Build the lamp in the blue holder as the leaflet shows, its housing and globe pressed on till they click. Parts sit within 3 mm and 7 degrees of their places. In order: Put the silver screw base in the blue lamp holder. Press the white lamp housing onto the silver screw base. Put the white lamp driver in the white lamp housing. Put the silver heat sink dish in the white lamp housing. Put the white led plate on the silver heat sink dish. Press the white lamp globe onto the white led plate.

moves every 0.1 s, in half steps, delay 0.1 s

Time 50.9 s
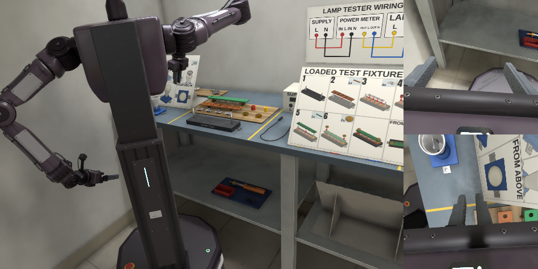C524 R459594629478595520566500576015e539515588 L368673545541547578589500454110e318565485

R600480530502508502500
R600486536498508500500
R597490544496508498500
R593496550496508496500
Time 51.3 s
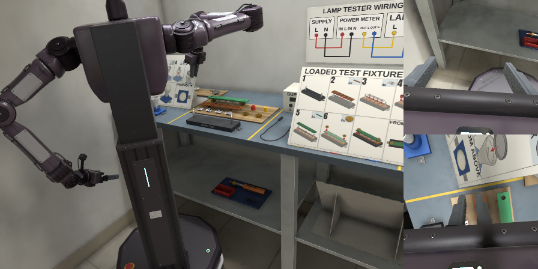C524 R482590636478595521570501571015e549522572 L368673545541547578589500454110e318565485

R589502554494510494500
R584510561493510492500e486482527
R578518565491510489500
R570526573489510487500
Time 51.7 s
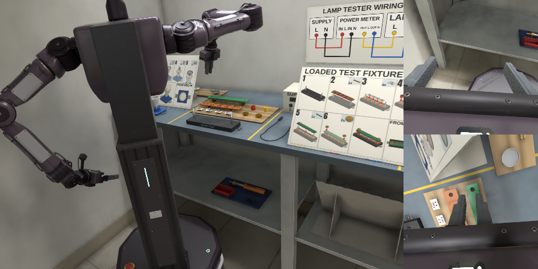C524 R501592649483597517575501566015e549522572 L368673545541547578589500454110e318565485

R559538574487510487500
R541548579489512487500
R523558578489514489500
R500570570489512489500
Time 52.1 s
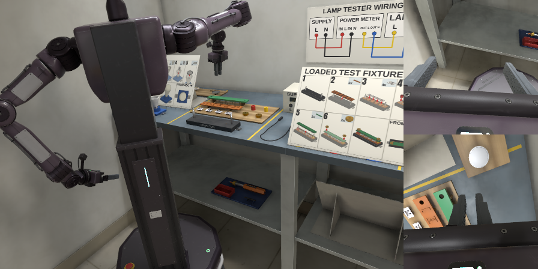C524 R513601666492599508580501560015e539518588 L368673545541547578589500454110e318565485

R480576561491512489500
R469570546493512492500
R466556532494510494500
R477532515
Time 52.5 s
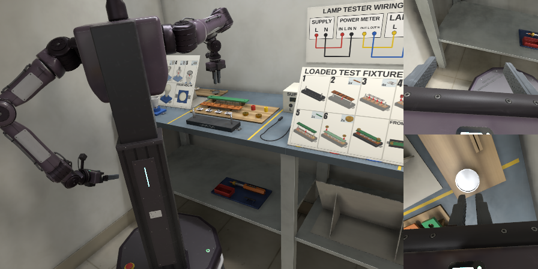C524 R510617679499600500585501552015e520523607 L368673545541547578589500454110e318565485

hold
hold
hold
hold
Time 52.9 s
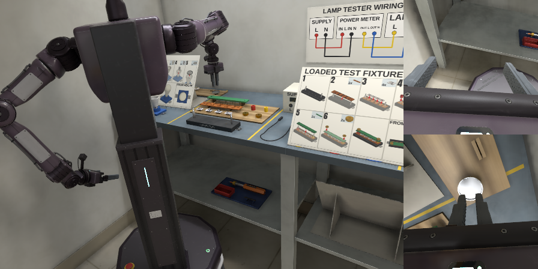C524 R508619680500600500586500551015e515526610 L368673545541547578589500454110e318565485

R498500500
R498510498
R500526498
R502532498500502500500
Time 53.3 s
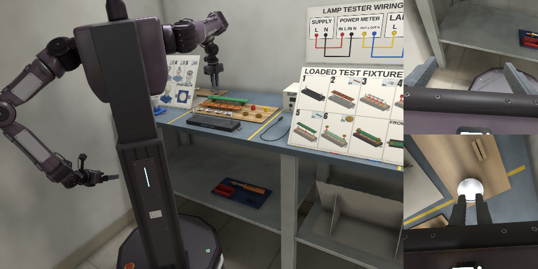C524 R508621680500600500586500551015e515526610 L368673545541547578589500454110e318565485

R502528498
R500524498
R500522498
R500516498500500500510
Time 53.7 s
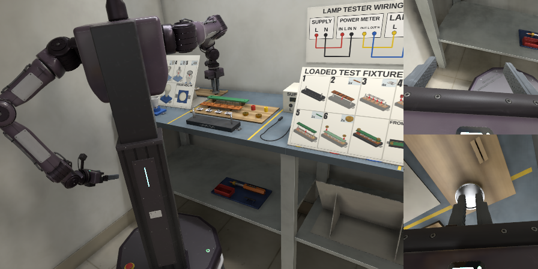C524 R508628680500600500586500550015e513530611 L368673545541547578589500454110e318565485

hold
hold
hold
hold
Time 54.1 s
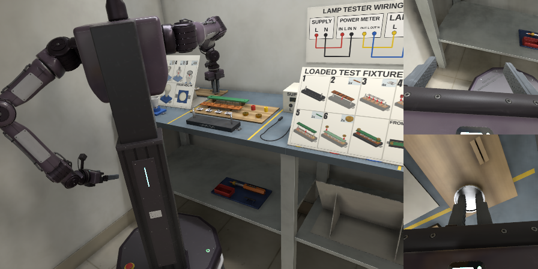C524 R508629681500600500586500550019e512531612 L368673545541547578589500454110e318565485

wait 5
R498500496
hold
hold
hold
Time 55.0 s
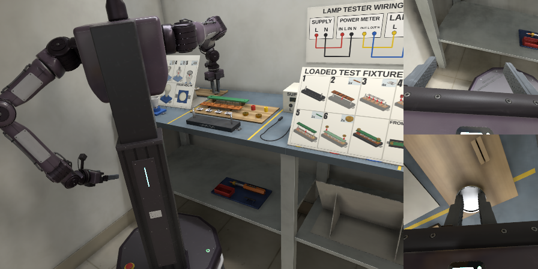C524 R508629680500600500586500550023e513531611 L368673545541547578589500454110e318565485

R500488498
R502476494
R524466475
R545462451
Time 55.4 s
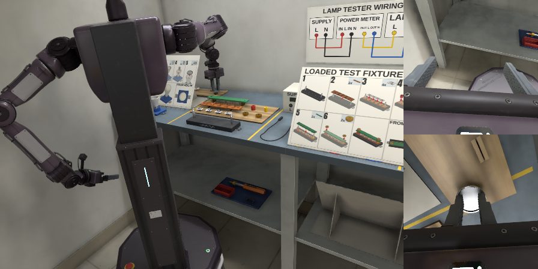C524 R508626680500600500586500550023e514530611 L368673545541547578589500454110e318565485

R552462431e582464443
R547464419
R534468408
R518474401
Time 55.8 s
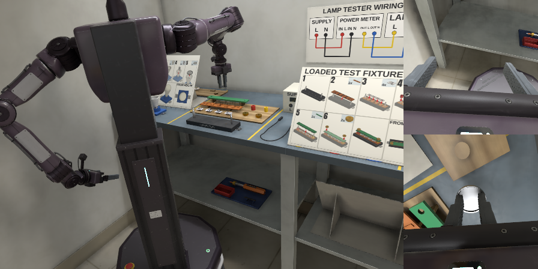C524 R519618664500600500586500550023e531523598 L368673545541547578589500454110e318565485

R500482400
R486490399
R470494404
R454496409
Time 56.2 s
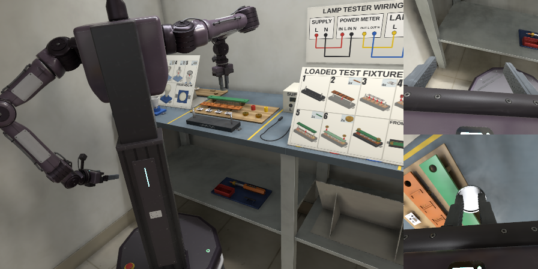C524 R518615642500600500587500550023e545524580 L368673545541547578589500454110e318565485

R437498418
R426500427
R416498441
R407494454e484484535
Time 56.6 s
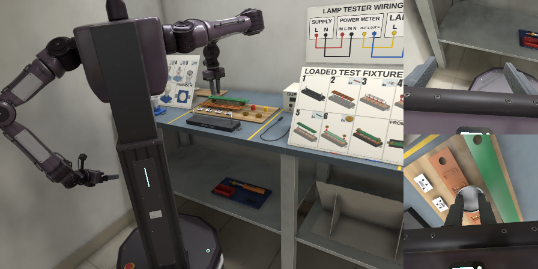C524 R504615625500600500587500550023e549526571 L368673545541547578589500454110e318565485

R404492468500498500500e472476554
R401490478e464476566
R399486486e449474577
R398484494
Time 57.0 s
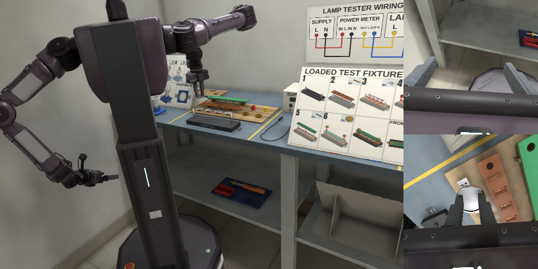C524 R482613619501600500586499551023e544522582 L368673545541547578589500454110e318565485

R398484500
R397484506e419464573
R399484512e410460566
R401484518e412474557
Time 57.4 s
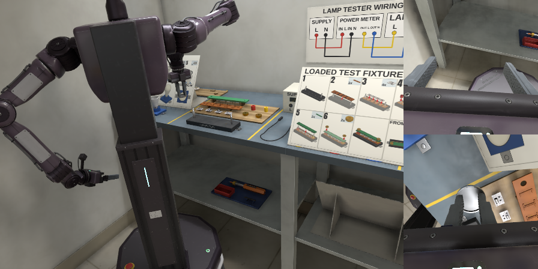C524 R459610620501600500586499551023e527516600 L368673545541547578589500454110e318565485

R400488522
R402494526
R406500532
R412506536
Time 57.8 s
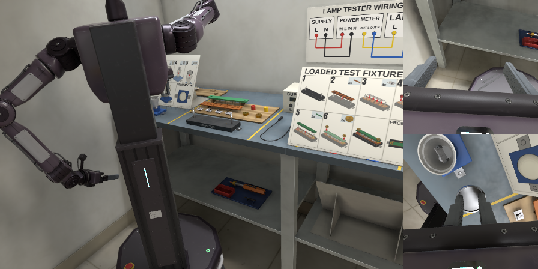C524 R437608625501600500586499551023e506512612 L368673545541547578589500454110e318565485

R425510537
R444512533
R471508518
R494502506
